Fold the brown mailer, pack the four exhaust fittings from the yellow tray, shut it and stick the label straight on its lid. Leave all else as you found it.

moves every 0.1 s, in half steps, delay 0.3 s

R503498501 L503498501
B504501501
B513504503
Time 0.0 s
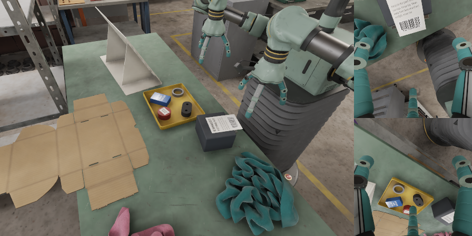C544 R540607461500600500544500410142t500418647i571541647m429541647e536573526 L569605379500600500456500590142t500582647i571459647m429459647e620559332

B525507506
B536510509
B544513511
B547514511
B545513510
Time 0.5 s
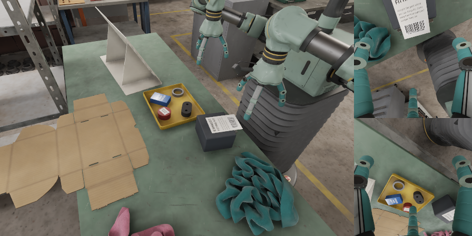C544 R536606456500600500545500411142t500418647i571541647m429541647e531573522 L566604374500600500455500589142t500582647i571459647m429459647e617559329

B538511509
B528508507
B515504504
hold
hold
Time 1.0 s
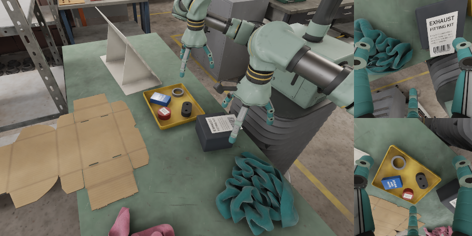C544 R517607434501600500548500412142t500418647i571541647m429541647e510573500 L550605353500600500452500588142t500582647i571459647m429459647e604559310

hold
hold
hold
hold
hold
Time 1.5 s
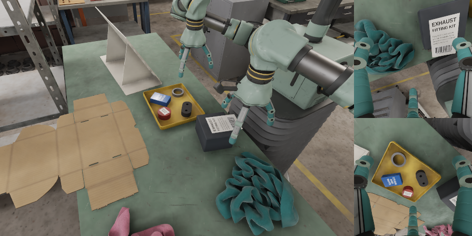C544 R517606434500600500549500413142t500418647i571541647m429541647e509573499 L550604353500600500451500587142t500582647i571459647m429459647e603559309

L505496502
hold
hold
hold
R466504481502478508500t500505500i496498500m504498500 L468508512500480504500t500495500i495503500m505503500
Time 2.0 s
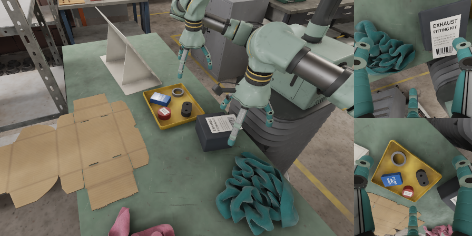C544 R517607434500600500549500413142t500418647i571541647m429541647e509573499 L550605353500600500451500587142t500582647i571459647m429459647e603559309

R430510463504456516500t500512500i490494500m510494500 L434520524503460510500t500488500i489506500m511506500
R401514449507440523500i490494500m510494500 L406528535504442513500t500488500i490506500m510506500
R393516446508434525500t500509499i491495499m509495499 L396530538504438513500t500490500i491505500m509505500
R395516445507432528500t500506500i491495500m509495500 L397528535503436514500t500494500i491506500m509506500
R400514447507432528500t500506500i491495500m509495500 L401526534504436516500t500495500i490506500m510506500
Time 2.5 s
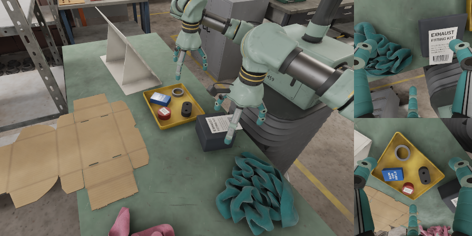C544 R510608430495600501560503420131t500426647i564537647m436537647e509572497 L544606355497600500441498581131t500574647i563463647m437463647e600560310

R402514446505432529500t500506500i496498500m504498500 L404526532504436516500t500495500i490505500m510505500
R404514445504432527500t500507500i496498500m504498500 L405526529504436516500t500494500i490505500m510505500
R405514444506432526500t500498500i497498500m503498500 L404526527504436516500t500493500i490506500m510506500
R407514443506432526500t500506501i485491500m515491500 L403526526504436516500t500492500i490506500m510506500
R407516443507432528500t500502500i499499500m501499500 L405524525504436516500t500491500i490506500m510506500
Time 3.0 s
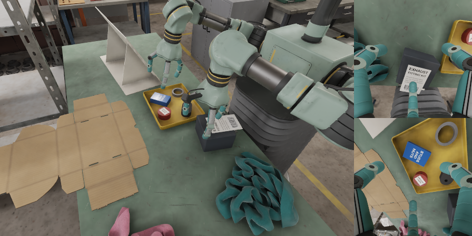C544 R488611419478597499588520457107t500437647i553530647m447530647e508568489 L522613362488599500412489546102t500563647i550471647m450471647e586566319

R407516443505432529500i498499500m502499500 L407524524504436516500t500491500i490506500m510506500
R406518442505432529500t500501499i506504499m494504499 L406524522502436517500t500491500i489506500m511506500
R404524441506436526500 L406526522502436517500t500490500i490506500m510506500
R400536438506448521500i503502500m497502500 L403526521504436516500t500488500i495503500m505503500
R399550436504462516500 L403528521504438516500t500488500i496502500m504502500
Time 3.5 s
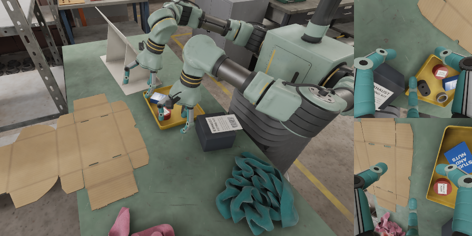C544 R466615406462592488592539507096t500441647i547527647m453527647e506572481 L499619367478597494402478498068t500549647i534481647m466481647e571573334

R400560438502476513500 L407542519503442514500t500491500
R403566439503484510500 L415560518502450513500t500495498i490506497m510506497
R407564443502490508500 L438580515500466509500t500496500i499501500m501501500
R414560444501492506500 L459590511t500493498i493504497m507504497
R435546459501494506500 L479574506t500487497i489507495m511506495
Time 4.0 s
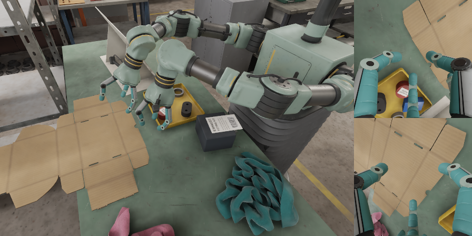C544 R444625394457588480582548533100t500442646i550529647m450529647e505581467 L479627372474595485415470457046t500534647i525485647m475485647e560579355

R465528475 L492546502t500499501i503498501m497498501
hold
Lt500506502
Li505497501
Li502499500m498499500
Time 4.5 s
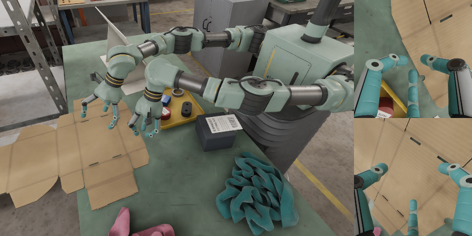C544 R431634386455587479579549537100t500442646i550529647m450529647e507587450 L473640373473595483419468451036t500528646i522487646m478487646e557588364

hold
hold
R508496498 L508496498
R511494499 L511494499
hold
hold
